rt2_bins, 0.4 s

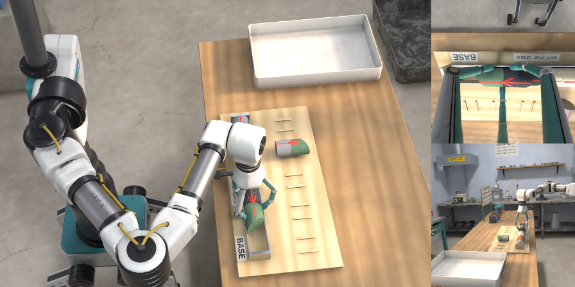R 507 -231 847, 0 -1 -100, 45 89 -1, 51, tips 0 -32 198, 24 10 198, -33 17 200. Camera 470 -1030 2228, -3 59 -80, 100 -3 -6

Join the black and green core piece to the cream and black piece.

0 128 128 125 128 128 128 200 128 123 129 142 126 131 106 140 134
